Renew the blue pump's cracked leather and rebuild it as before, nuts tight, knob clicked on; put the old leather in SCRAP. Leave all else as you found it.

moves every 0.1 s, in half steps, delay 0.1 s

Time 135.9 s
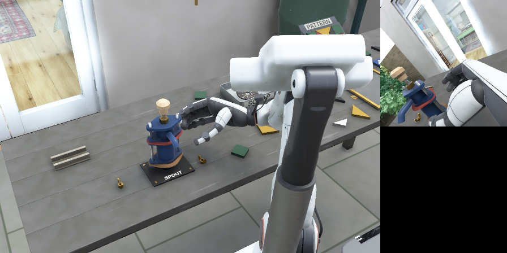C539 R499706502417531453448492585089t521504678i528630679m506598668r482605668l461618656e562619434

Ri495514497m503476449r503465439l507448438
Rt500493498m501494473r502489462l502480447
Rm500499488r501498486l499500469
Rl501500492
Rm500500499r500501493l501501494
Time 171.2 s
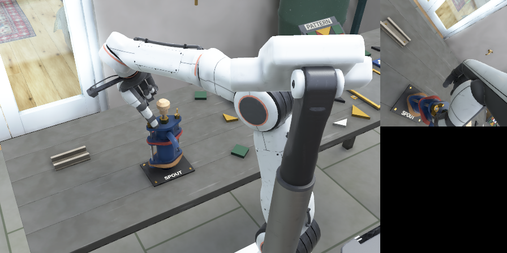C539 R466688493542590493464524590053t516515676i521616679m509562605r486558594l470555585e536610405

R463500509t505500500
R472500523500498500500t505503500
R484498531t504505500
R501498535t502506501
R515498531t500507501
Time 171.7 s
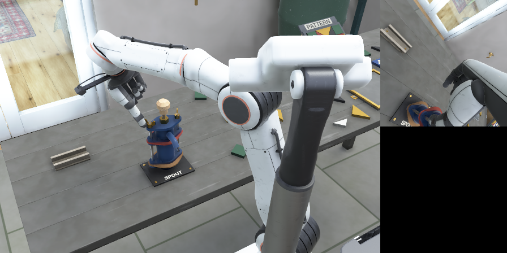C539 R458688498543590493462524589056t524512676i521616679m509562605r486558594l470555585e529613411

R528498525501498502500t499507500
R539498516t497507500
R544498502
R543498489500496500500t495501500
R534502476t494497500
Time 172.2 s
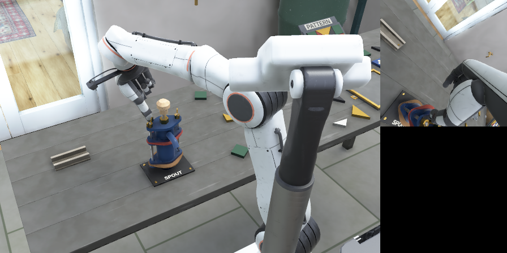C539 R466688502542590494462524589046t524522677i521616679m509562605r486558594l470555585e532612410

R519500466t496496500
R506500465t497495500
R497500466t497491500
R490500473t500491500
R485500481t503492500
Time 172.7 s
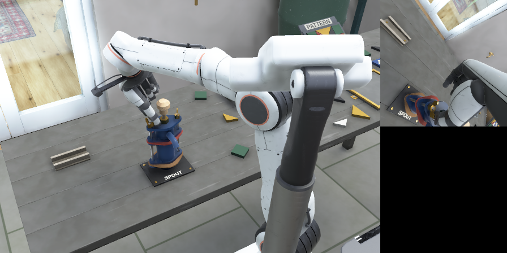C539 R468688495543590495460524589048t517520676i521616679m509562605r486558594l470555585e537610405

R484500486t505494500
R486498490t506496500
Rt507498500
Rt507500500
Rt507502501
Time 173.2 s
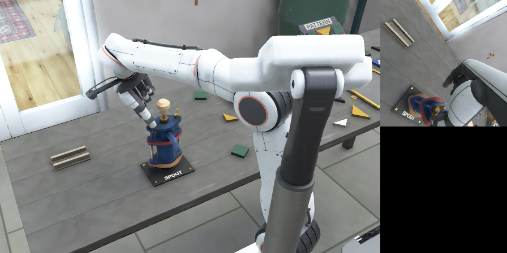C539 R465688492543590495460524588056t518512676i521616679m509562605r486558594l470555585e536610405

Rt507503501
Rt506504501
Rt506505500
Rt506506500
hold
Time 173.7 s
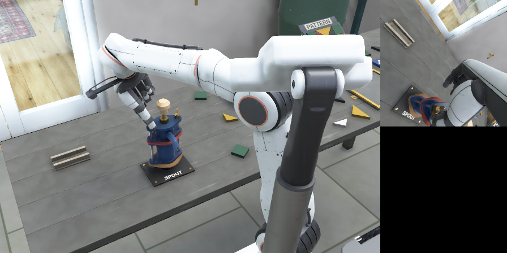C539 R465688492543590494460524588054t521514676i521616679m509562605r486558594l470555585e536610405

Rt505506500
hold
R497500499t504506500
R493502500t504506501
R489502502t504507501
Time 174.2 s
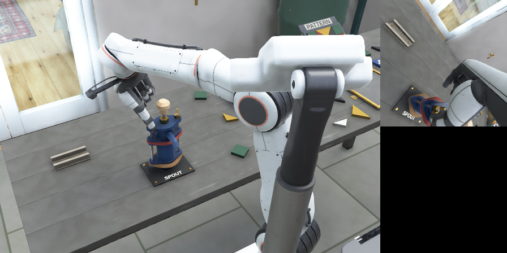C539 R465688492543590494460524588053t522515677i521616679m509562605r486558594l470555585e536610405

R488502503
R486500504
R486500504t505509500
R486500504t505511500
R485500507t506512499
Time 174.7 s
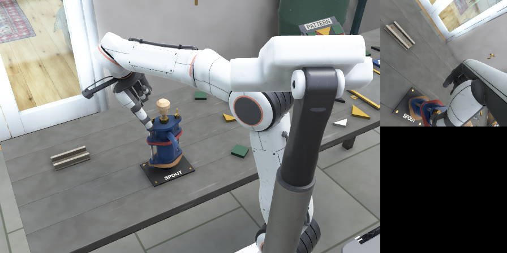C539 R462688493543590494460525588056t520512677i521616679m509562605r486558594l470555585e534611406

R488500510t506513499
R489498512t506515499
R490496514t506517499
R488496515t505519499
R491498515t504522499
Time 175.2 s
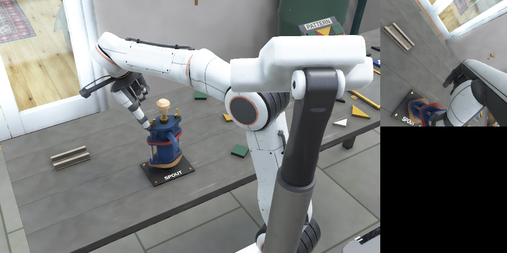C539 R461689495543590494460524588060t522508676i521616679m509562605r486558594l470555585e532611407

R493496519t504524499
R494496520t504527499
R495496522t503529498
R496496524t501532498
R499498524t500535497
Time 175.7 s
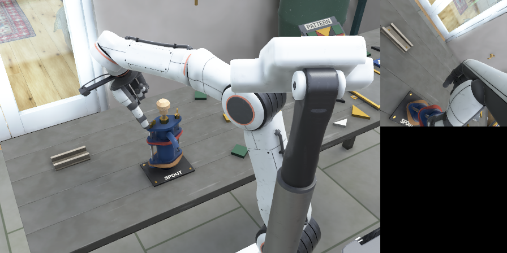C539 R460689496542590494460525588063t525505676i521616679m509562605r486558594l470555585e531612409

R500498526t499538497
R504496528t498540497
R504498528t496543496
R507498529t494546495
R508498528t492548494
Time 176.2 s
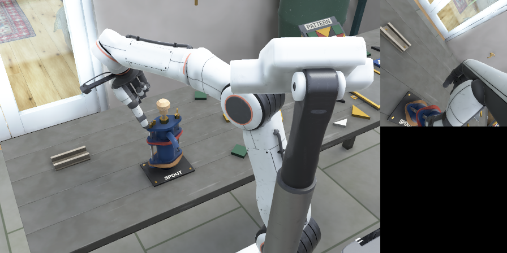C539 R461688498542590493462525589064t530504676i521616679m509562605r486558594l470555585e530612410

R499502503500500500500t490550494
Rt488551493
Rt489547492
hold
Rt491544492
hold
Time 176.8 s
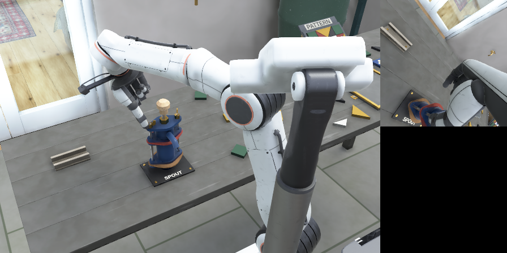C539 R461689495542590491464526590055t524513677i521616679m509562605r486558594l470555585e530612409

R501496516t491543491
R499486498
R507466486503492501500t491542492
R525440479501486502500t492537492
R542430480498482504500t491528493
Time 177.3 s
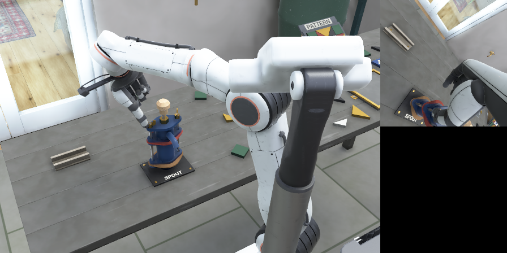C539 R463684490542591494460524588033t521535675i521616679m509562605r486558594l470555585e536610404

R555446489491482513500t492516495
R551478491484484522500t504476506
R542488502481486526500t507467507
R535492511482488528500t504467505
R531494516482490531500t504484502
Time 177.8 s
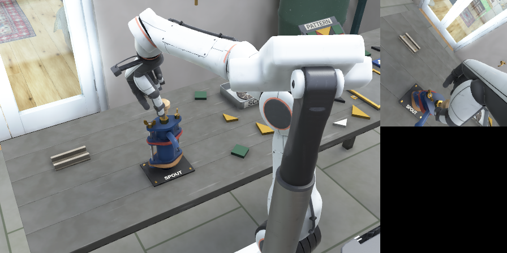C539 R473677489528595489444525579042t519526676i521616679m509562605r486558594l470555585e547607398

R532496517482490531500t502495501
R532496517481492529500
R531496516482492528500
R531498516483490530500
R531500516482490531500
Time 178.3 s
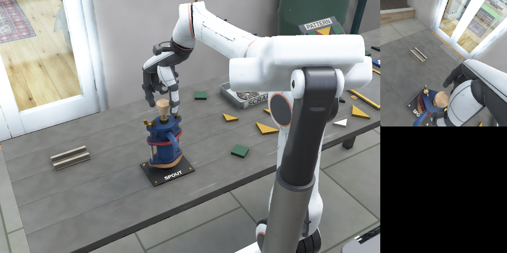C539 R479676493502596474431521569051t521516677i521616679m509562605r486558594l470555585e551607397

R531500516481492529500
R530508521485494529500
R531522533494498528500
R524536537500500522500
R506538527501502513500
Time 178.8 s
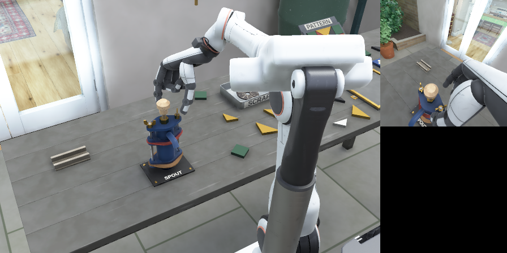C539 R486680500477590463423506563051t521516677i521616679m509562605r486558594l470555585e552608406

R494532513
R494514502503502501500
R499502498
R501498497
hold
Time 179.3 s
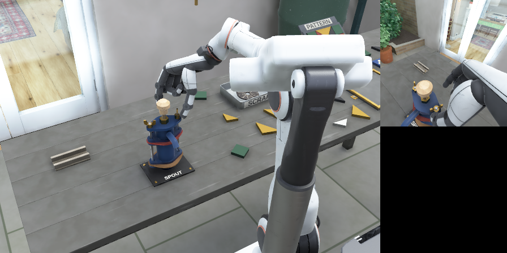C539 R485684502475590464423504564051t521516677i521616679m509562605r486558594l470555585e552608408

hold
hold
R500498496
hold
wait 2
R499502498
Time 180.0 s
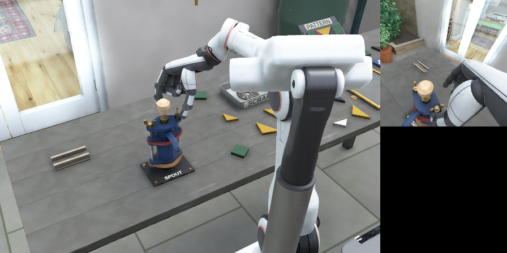C539 R485684502475590464423504564051t521516677i521616679m509562605r486558594l470555585e552608407

R497506499
R496508498502500499500
R495506496
R492502495
R491500497
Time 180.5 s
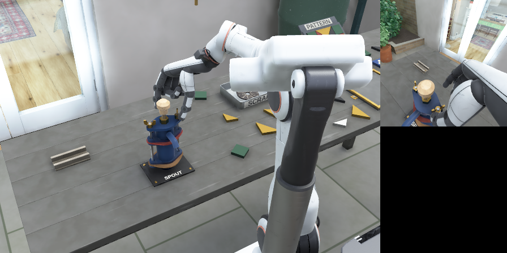C539 R483686501475590465423504564052t521516677i521616679m509562605r486558594l470555585e551608407

R491498497
R489498498
R488500496501500502500t502503500
R487500494
R485500495t505507500
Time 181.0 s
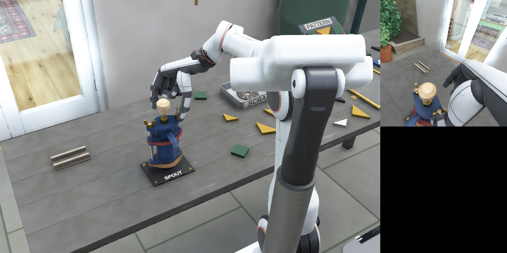C539 R481686501476591465423503563056t517512677i521616679m509562605r486558594l470555585e551608408

R483500496t507508500
R483502499t508511500
R483502499t510514500
R481500500t511517500
R481500503t512520500
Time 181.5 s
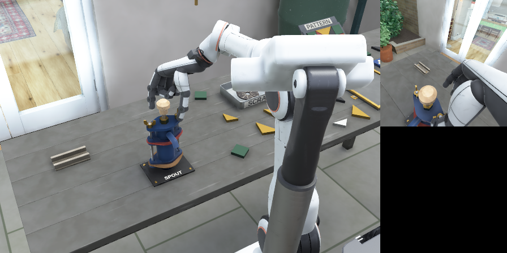C539 R479686502476591465422504563062t516506676i521616679m509562605r486558594l470555585e550609409

R479500504t513523500
R480498506t513526500
R479498509t512529500
R479498511t512533499
R479498511t511537498
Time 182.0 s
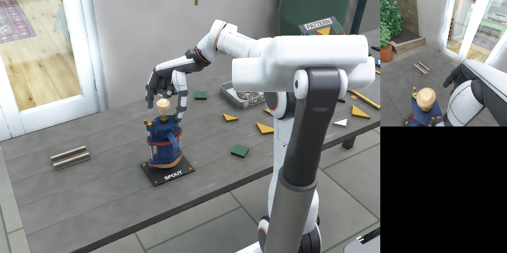C539 R478686503476591465422504563067t520501676i521616679m509562605r486558594l470555585e550609411

R480498513t510541498
R481496515t508544497
R497500499500500500500t506548496
Rt505551495
Rt503549494
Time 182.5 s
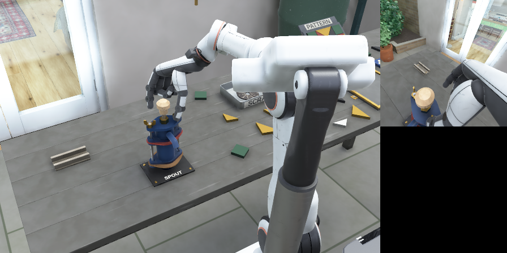C539 R479687503477591464422504562061t526507677i521616679m509562605r486558594l470555585e549609411

Rt502546494
Rt501545494
Rt501545493
Rt500546493
R496496500
R508490490t499542494i500504499
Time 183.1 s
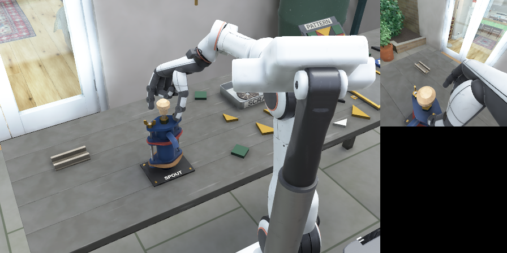C539 R479686502477590464422505562058t525510676i521616679m509562605r486558594l470555585e550609410

R527472494501506502500t499533496i500509499
R547452506500510504500t499525497i500510500
R564438518500512504500t498515498
R572438520498514504500t498494501
R573440517498516504500t499472503
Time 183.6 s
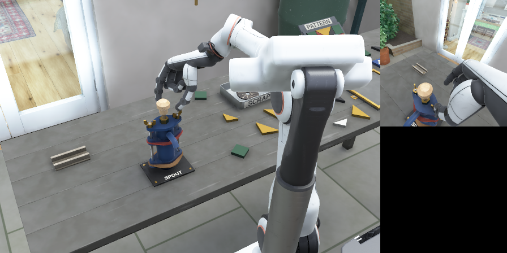C539 R488678502472590466426503567033t522540674i521627678m509562605r486558594l470555585e553607404

R569442515498514504500t499470502
R556454514499510503500t500479501
R543466511498508501500t500490500
R522480505
hold
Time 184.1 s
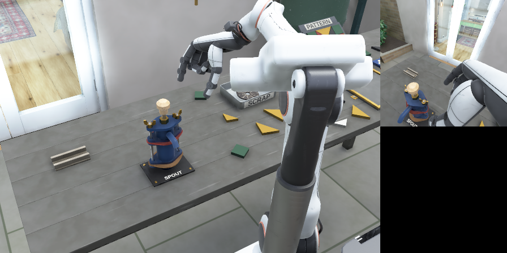C539 R504665507465588469435501576066t521507677i521627678m509562605r486558594l470555585e555607401

R500500500500500500500
hold
hold
hold
hold
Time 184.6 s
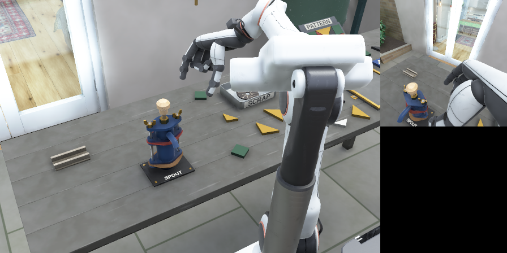C539 R504664507465588469435501576067t521506677i521627678m509562605r486558594l470555585e555607401

hold
hold
hold
hold
hold
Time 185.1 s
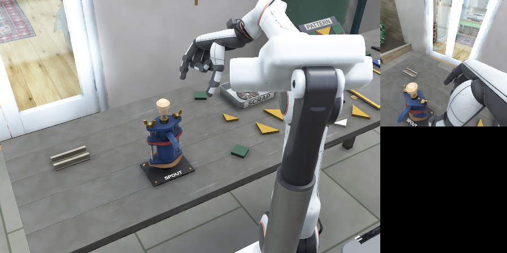C539 R504664507465588469435501576067t521506677i521627678m509562605r486558594l470555585e555607401

done
